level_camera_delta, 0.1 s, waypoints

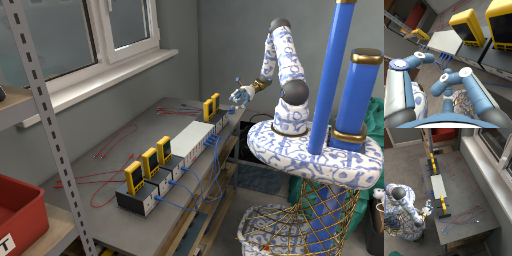R 193 569 1341, -81 34 -47, 14 90 41, 34, tips 0 -37 142, -18 -10 95, -15 9 146. Base. Camera 1501, -2 47 88, 100 4 0

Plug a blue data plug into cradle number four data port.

R466463572524502486499t500500500i500500500m500500500 B499500500
